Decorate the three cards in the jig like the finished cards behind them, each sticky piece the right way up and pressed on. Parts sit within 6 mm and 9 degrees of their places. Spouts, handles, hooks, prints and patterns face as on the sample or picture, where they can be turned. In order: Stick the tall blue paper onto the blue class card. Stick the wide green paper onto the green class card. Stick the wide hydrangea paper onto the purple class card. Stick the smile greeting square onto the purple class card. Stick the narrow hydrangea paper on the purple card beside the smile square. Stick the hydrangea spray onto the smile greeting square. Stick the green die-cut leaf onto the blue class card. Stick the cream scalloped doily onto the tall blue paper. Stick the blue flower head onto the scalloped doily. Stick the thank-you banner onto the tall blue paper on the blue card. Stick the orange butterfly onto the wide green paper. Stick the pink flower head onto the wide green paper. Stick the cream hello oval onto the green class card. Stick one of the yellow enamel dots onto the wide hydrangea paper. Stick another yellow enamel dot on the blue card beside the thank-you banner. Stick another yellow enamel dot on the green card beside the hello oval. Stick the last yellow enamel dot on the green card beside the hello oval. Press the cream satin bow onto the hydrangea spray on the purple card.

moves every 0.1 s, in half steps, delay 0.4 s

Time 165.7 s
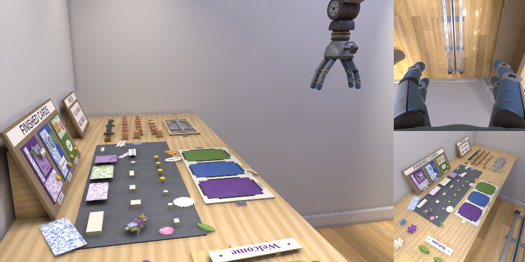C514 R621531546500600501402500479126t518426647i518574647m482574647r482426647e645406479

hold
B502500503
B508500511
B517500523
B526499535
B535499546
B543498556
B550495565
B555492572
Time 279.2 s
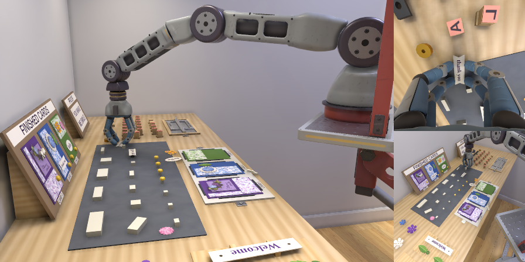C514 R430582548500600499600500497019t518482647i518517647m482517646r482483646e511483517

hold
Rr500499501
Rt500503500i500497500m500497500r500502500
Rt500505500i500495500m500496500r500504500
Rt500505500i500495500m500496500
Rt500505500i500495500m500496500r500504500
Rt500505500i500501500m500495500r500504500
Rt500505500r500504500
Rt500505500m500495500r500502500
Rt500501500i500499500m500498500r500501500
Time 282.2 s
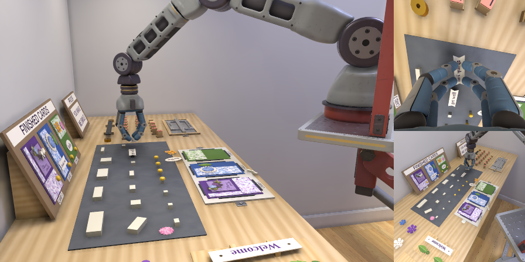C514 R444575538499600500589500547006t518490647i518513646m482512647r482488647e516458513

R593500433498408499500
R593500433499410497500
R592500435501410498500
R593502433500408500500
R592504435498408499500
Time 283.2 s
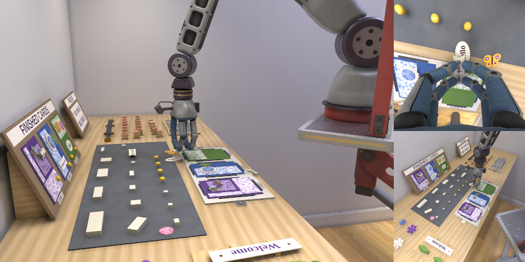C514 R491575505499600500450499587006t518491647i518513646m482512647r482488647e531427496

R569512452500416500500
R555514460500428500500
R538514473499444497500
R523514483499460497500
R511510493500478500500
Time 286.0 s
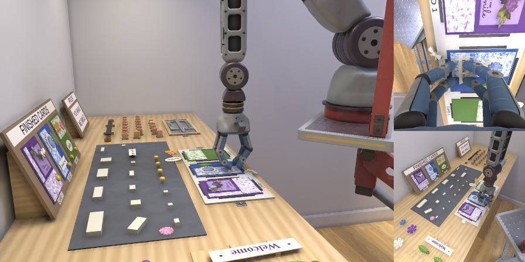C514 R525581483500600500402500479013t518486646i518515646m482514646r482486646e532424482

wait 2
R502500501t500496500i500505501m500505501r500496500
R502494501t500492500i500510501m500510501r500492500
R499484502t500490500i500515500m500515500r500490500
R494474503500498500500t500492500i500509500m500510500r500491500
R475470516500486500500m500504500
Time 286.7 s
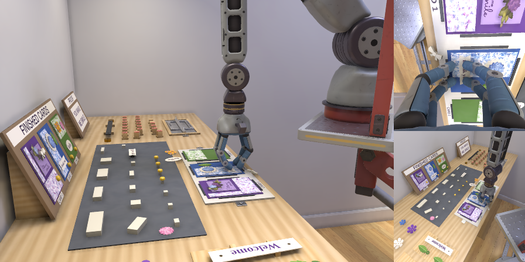C514 R526581483500600500402500479012t518486646i518514646m482514646r482485646e532425483

R457474531500470500500
R435480546500450500500
R422486557498434499500
R407490567498424499500
R400494574499420502500
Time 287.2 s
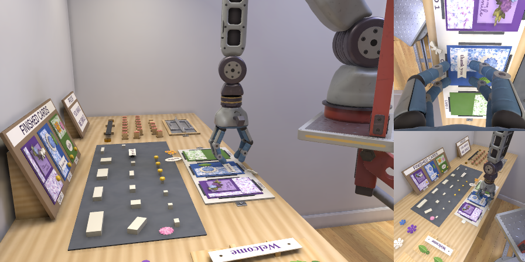C514 R523576485500600500404500473036t518474647i518527647m482527647r482474646e536421483

R395498576501418503500
R395500576501416503500
R399504572501416503500
R409506568501420503500
R423510558501426503500
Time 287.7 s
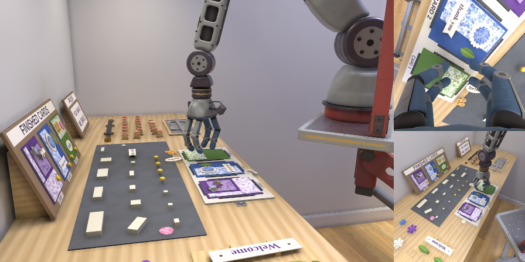C514 R501573501500600500436500423037t518474646i518527647m482527647r482473646e535422493

R437512547500434504500
R456514533500448504500
R472514521500462504500
R486508508501480503500
hold
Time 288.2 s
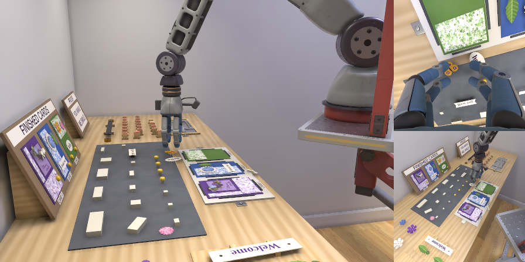C514 R478574518499600500500500400037t518474646i518527647m482526647r482473646e529432503

hold
hold
hold
R500514500
R502526501
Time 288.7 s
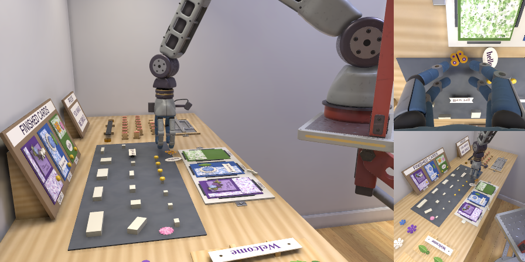C514 R473576522497600499523500403037t518474646i518527647m482526647r482473646e526437506

R502530501
R502522501
R500518500
R500512500
hold
hold
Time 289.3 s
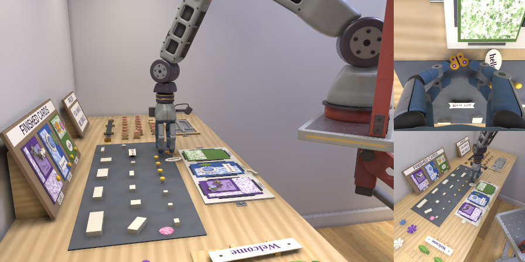C514 R473581522497600499523500403037t518474646i518527647m482526647r482473646e524439506

Rt500503500i500497500m500496500r500503500
Rt500507500i500493500m500492500r500507500
Rt500510500i500490500m500490500r500510500
Rt500510500i500488500r500511500
Rt500505500i500495500m500494500r500505500
Rt500500499i500498500m500495500r500505500
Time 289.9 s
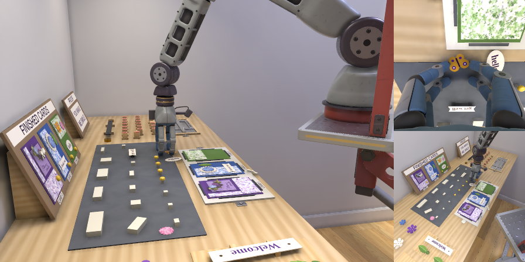C514 R473582522497600499523500403034t518476646i518526646m482525647r482475646e523441507

Rt500504498i500493497m500495498r500503498
Rt500508497i500488496m500492496r500507497
hold
hold
R500500500
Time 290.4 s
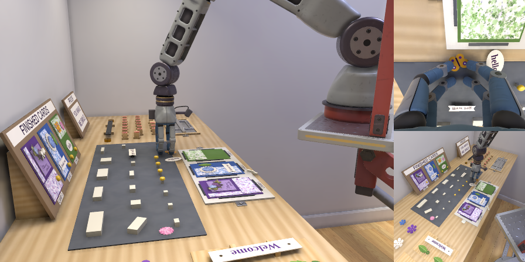C514 R473582522497600499523500403023t518482647i518521647m482514647r482486647e523441507

R500496500499500502500
R500484500
R503472499
R518466489501506498500
R536468477501516498500
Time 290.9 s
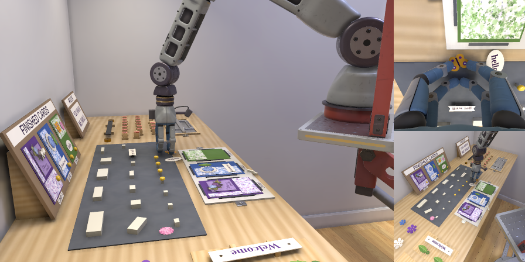C514 R473582522497600499523500403023t518482647i518521647m482507643r482492644e523441507

R559478462501526498500
R575492453500534496500
R576508451500536496500
R564518460500532496500
R543524474499526497500
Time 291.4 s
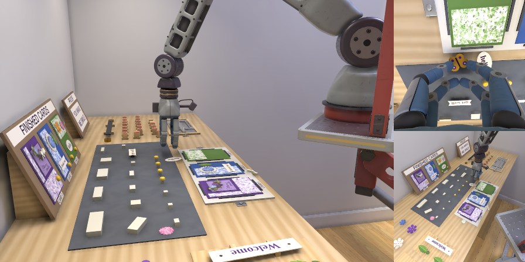C514 R478575519497600500516500401023t518482647i518521647m482507643r482492644e527435505

R523522488499520497500
R509516496
hold
hold
hold
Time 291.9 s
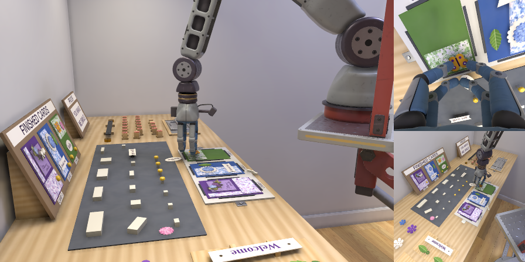C514 R493579509499600500488500401023t518482647i518521647m482507643r482492644e530429500

hold
R499502502500504500500
R499506502502508501500
R499508502
R500508500500504500500
R500506500
hold
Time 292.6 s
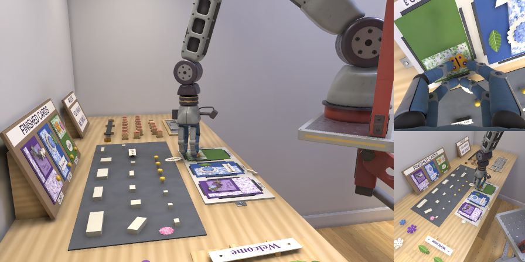C514 R494580509500600500485500401023t518482647i518521647m482507643r482492644e529431500

hold
Rt500507498i500490497m500501501r500499500
R500502500t500502499i500495498m500507502r500494501
Rt500497500i500500499m500514503r500488503
Rt500495500i500502500m500514503r500487503
Rt500494500i500503500
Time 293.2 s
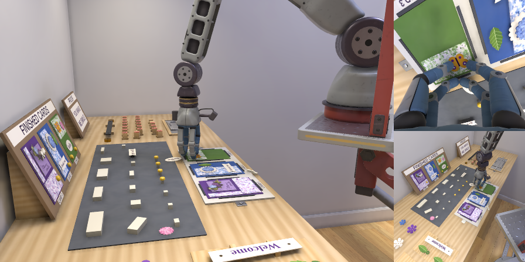C514 R493581509500600500481500402023t518482647i518521647m482507643r482492644e528432500

hold
Rt500496500m500502500r500497500
Rt501500500r500497500
R500498500t500501500r500497500
R501494498r500497500
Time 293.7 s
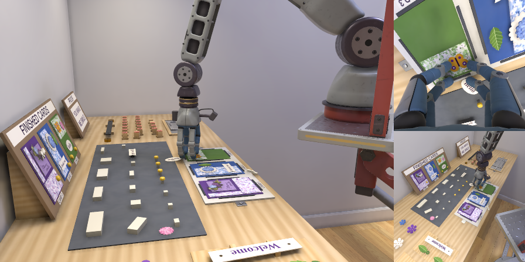C514 R493581509500600500481500402029t518477647i518522646m482522647r482479646e528432500

R499494481r500499500
R498496467
R497502468r500501500
R500504484
R499506495
R498504499
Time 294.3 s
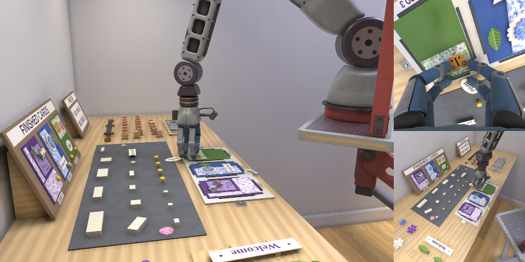C514 R494581508500600500481500402031t518476647i518523646m482523647r482476646e529431499

R500504500
R500504500
Rt500501500
hold
Ri500499500m500498500r500501500
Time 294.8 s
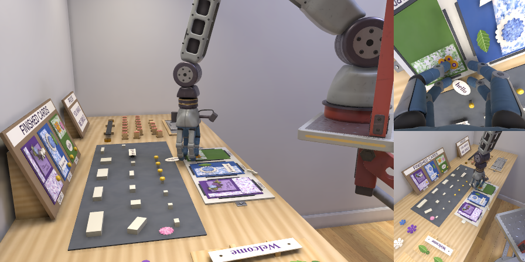C514 R493581504500600500481500402031t518476646i518523646m482523647r482477646e528431496

R500498500t500502500i500497500m500496499r500503500
R500492500t500505499i500492498m500491497r500508498
R499482497t500510497i500486496m500485495r500514496
R499474490499502502500t500510497i500485495m500486495r500514495
R496474468500512500500t500497501i500505502m500507502r500495502
R493480443500526500500t500493503m500512504
R492486417500542500500
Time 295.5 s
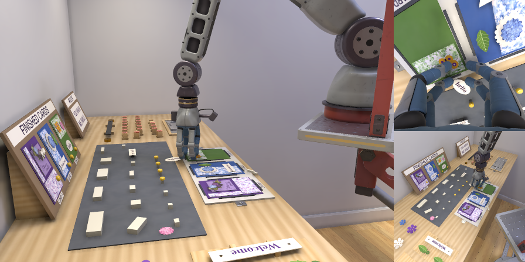C514 R493580504500600500481500402022t518480646i518518645m482517645r482482645e528431496

R490488400500556500500
R488490383500566500500
R485492372500570500500i500501500r500499500
R486492368500570500500
R485494365500570500500
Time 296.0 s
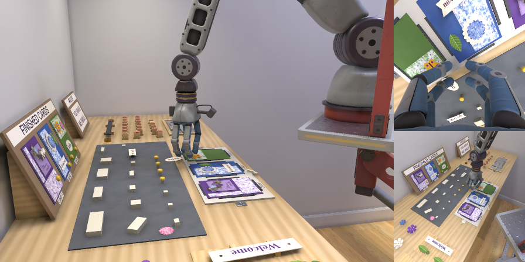C514 R492575490499600500461500408024t518479647i518520646m482520646r482480646e530427489

R487498366500572500500
R487500366500572500500
R486500368500572500500
R486500368500570500500
R484502367497570501500
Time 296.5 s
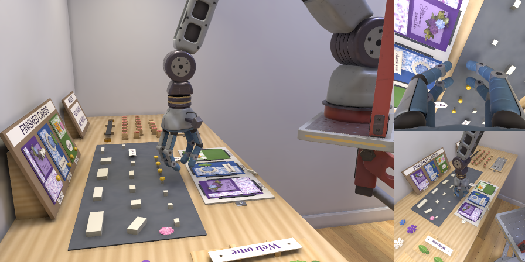C514 R488573457500600501415500447026t518479647i518521647m482521646r482479646e531426467

R486504368497572501500
R487506373497572501500
R488508383497570501500
R489508402496564502500
R491510419496556502500
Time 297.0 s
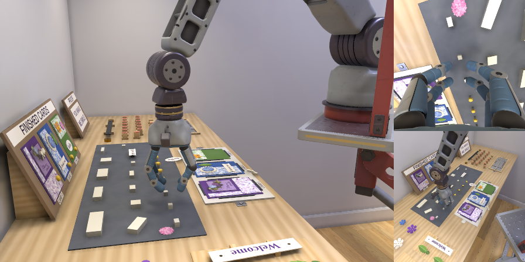C514 R485573423500600500400500506026t518479647i518521647m482521646r482479646e533432446

R495512444498544503500
R496512463499532502500
R498508483497518501500
hold
hold
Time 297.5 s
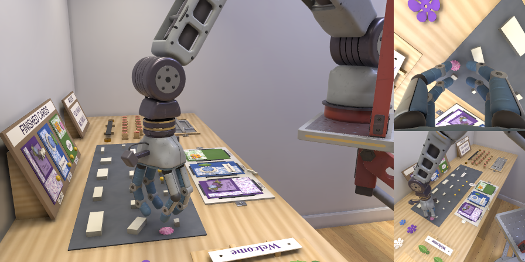C514 R482575397499600498418500558026t518479647i518521647m482521646r482479646e534440432

hold
hold
R500512500500502500500
R500524500
R502530501
R502524501
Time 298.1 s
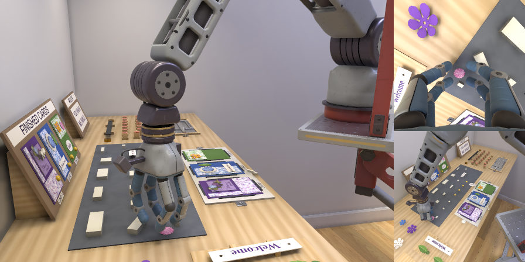C514 R482576394498600497425500567026t518479647i518521647m482521646r482479646e534442429

R500518500
R500510500
R500504500
hold
hold
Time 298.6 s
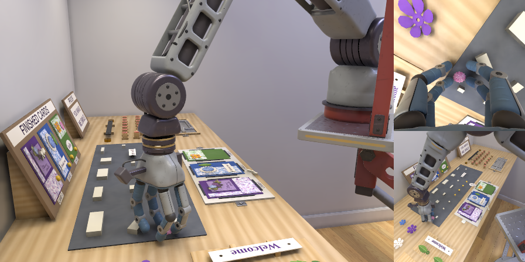C514 R482582394498600497426500567026t518479647i518521647m482521646r482479646e532445428

Rt500504499i500497500m500497500r500503500
Rt500506500i500495500m500496500r500504500
Ri500495500r500504500
Rt500505500i500495500m500496500r500504500
Rt500505500i500495500m500496500r500504500
Rt500505500i500495500r500505500
Rt500505500i500495500m500496500r500505500
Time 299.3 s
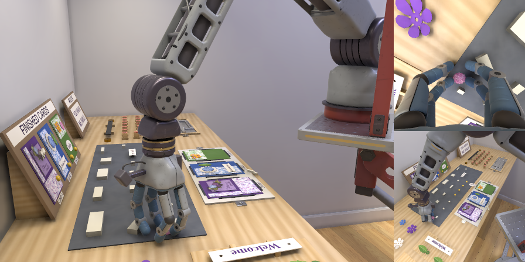C514 R482582394498600497426500567018t518484647i518518647m482518646r482482646e532446428

R500504500t500505500i500495500m500495500r500505500
Rt500505500i500495500m500499500r500506500
Rt500504500i500495500m500500499r500501500
Rt500501499i500498499m500496499r500505498
Rt500504497i500493496m500490497r500510496
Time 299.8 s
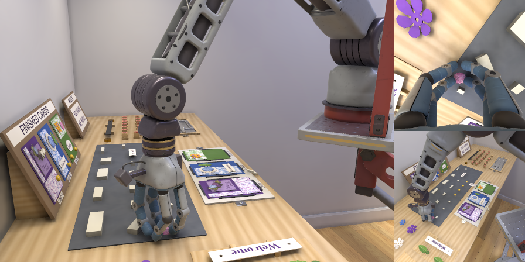C514 R482582394498600497426500567003t518491647i518511647m482516647r482484647e532446428

Rt500503498i500496497m500493498r500507497
Rm500493498
hold
Rt500502499r500508498
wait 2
R500500500
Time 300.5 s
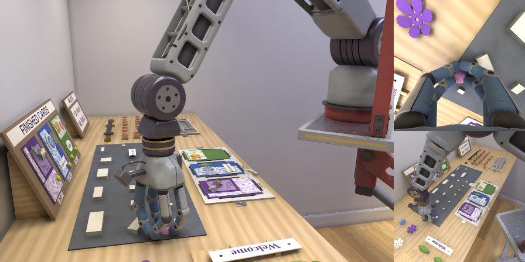C514 R482582394498600498426500567000t518494646i518507646m482516647r482484647e532446428

R500496500501500503500
R500484500
R501474503
R503470523501492498500
R506476547501482498500
R510482572501470498500
R515490591504460498500
R516492608504454498500
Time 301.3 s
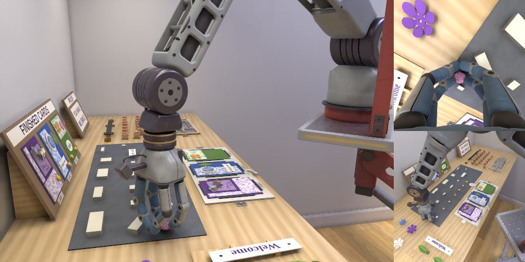C514 R482579394497600498426499567000t518494646i518507646m482516647r482485647e533444428

R518494618503452499500
R519494624501450498500
R520496622501450498500
R521498625500450500500
R519498624500450500500
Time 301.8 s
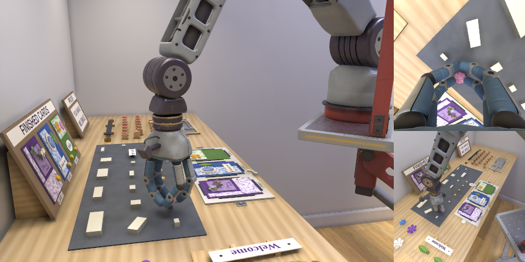C514 R485575416499600499409499541000t518494646i518507646m482516647r482485647e533436439

R519500624500450500500
R520500622502450501500
R521502625502450501500
R519502624501450498500
R519502624501450498500
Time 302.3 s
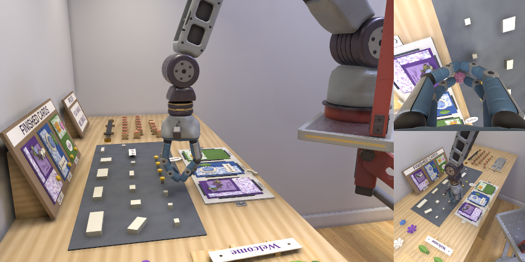C514 R490574448499600499400499498000t518494646i518507646m482516647r482485647e532428457

R520504622500450500500
R520506622500450500500
R518508621500450500500
R517508616500450500500
R516510608502452501500
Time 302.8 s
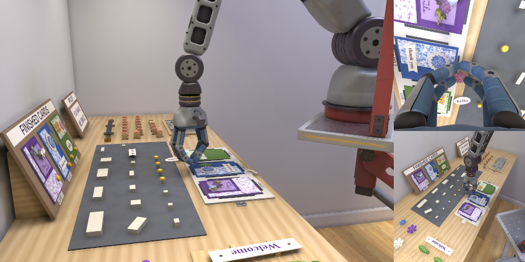C514 R495575479499600499410499456000t518494646i518507646m482516647r482485647e531425478

R515512591502454501500
R513512574502460501500
R507512552500468500500
R504514532501478498500
R501510514501488498500
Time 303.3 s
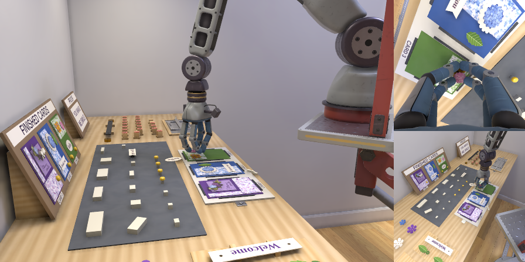C514 R500577509499600499436499423000t518494646i518507646m482516647r482485647e533426499

hold
hold
hold
hold
R499502502500498500500
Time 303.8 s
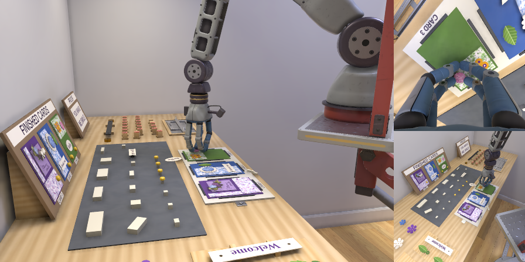C514 R502580519500600499454499411000t518494646i518507646m482516647r482485647e533429508

R498506503500496500500
R497508505
R498508503
R500506500
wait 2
R500502500t500501500i500497499m500494498r500506498
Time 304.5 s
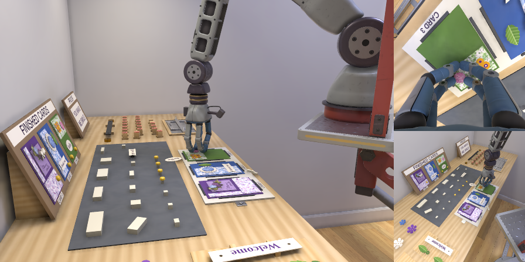C514 R501581519500600499456500410000t518494646i518507646m482516647r482485647e532430508

Rt500496500i500503500m500497498r500503498
Rt500490500i500508500m500500499r500499499
Rt500489501i500510501m500501500r500497500
Rt500492501m500502500r500497500
hold
Rt500499500
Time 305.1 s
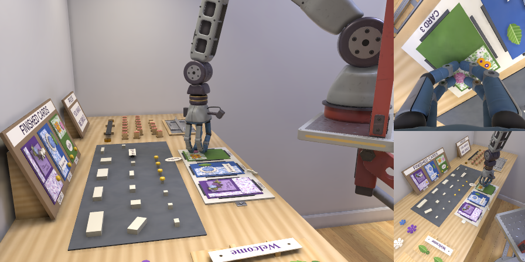C514 R501581520500600500456500410001t518492646i518509646m482516647r482485647e532430508

hold
R500496500
R502494501
R507494511
R514498520
R512500519m500499500
R507504508
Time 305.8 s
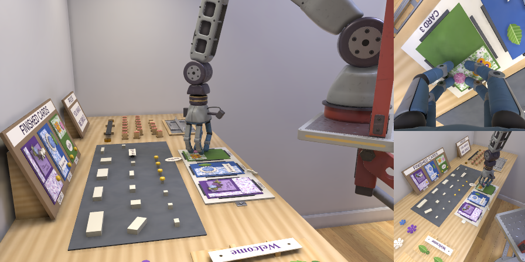C514 R501581520500600499456500410019t518482647i518517647m482518647r482482646e532430508

R502506504
R502506501
hold
R500504500500500500500
hold
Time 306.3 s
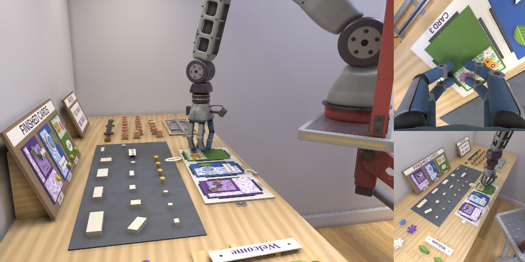C514 R503581523500600499456499410019t518482647i518517647m482518646r482482647e533430511

Rm500500501
R500502500t500498500i500502500m500502501r500499500
R500498500t500495500i500505500m500506501r500495500
R500492500t500495500i500506500m500508501
R499482497i500504500m500507500
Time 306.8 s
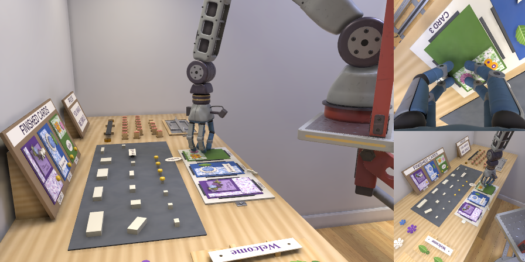C514 R503581523499600499456499410019t518482647i518517647m482518646r482482647e533430511

R496472495500498500500m500502500
R483468486500486500500
R466470474500472500500m500499500
R447476460501454503500
R435484452501440507500
R428494445500430509500
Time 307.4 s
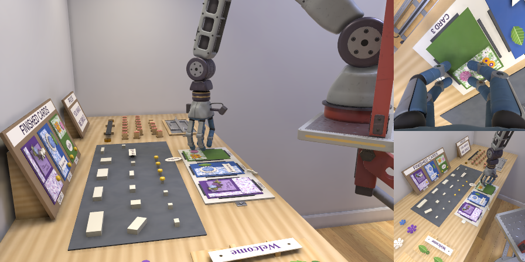C514 R503578522500600499456499410030t518477647i518523647m482525647r482477647e535427510

R426500444500426509500
R434508451500432509500
R447512460497440510500
R465516473497454510500
R478514485497466510500
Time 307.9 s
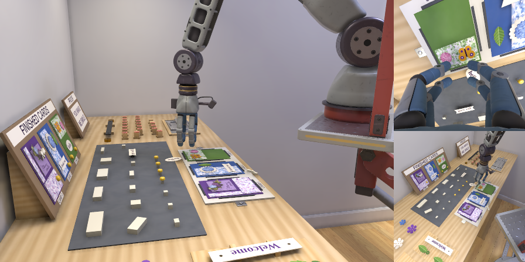C514 R490572512496600499497499400030t518477647i518523647m482524647r482477647e533426501

R492510493497480505500
hold
R500500500
hold
hold
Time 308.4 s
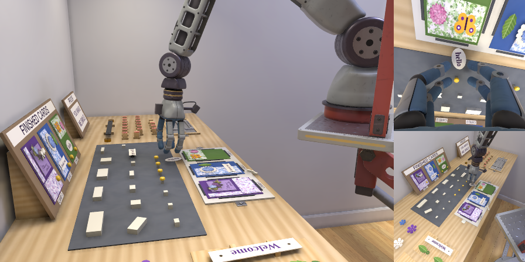C514 R478575503490599495543500410030t518477647i518523647m482524647r482477647e528431497

R498514499502500497500
R498528499504498493500
R498532499504498493500
R501524498503498495500
R498516499
R500512500
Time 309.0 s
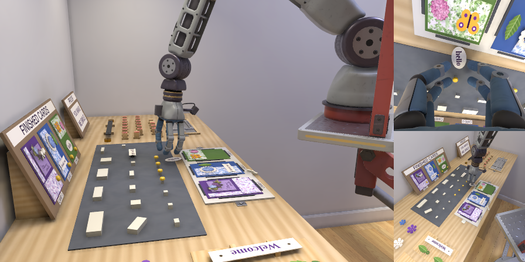C514 R477576503490599494546499411030t518477647i518523647m482524647r482477647e527432497

hold
Rt500499500
hold
hold
Rt500503500i500496500m500496500r500503500
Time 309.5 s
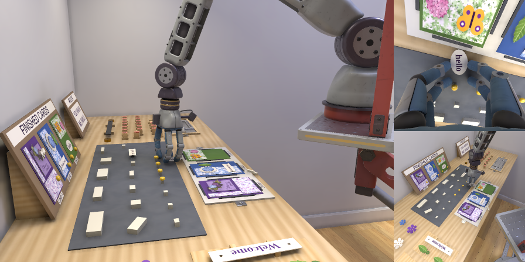C514 R477582503494600496548500412030t518477647i518523647m482524647r482477647e524437497

Rt500507500i500493500m500492500r500507500
Rt500510500i500490500m500490500r500510500
Rt500508500i500495500m500492500
Rt500503499i500492498m500493498r500506498
Rt500504498i500491497m500494497r500505498
Rr500504498
Rr500502499
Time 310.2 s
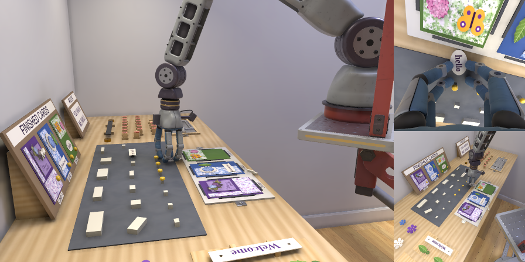C514 R477582503494600497548500412019t518483646i518518647m482517647r482483647e524437497

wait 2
R500500500
R500494500
R500484500501500503500
R502472501502502501500
R511470504501518498500
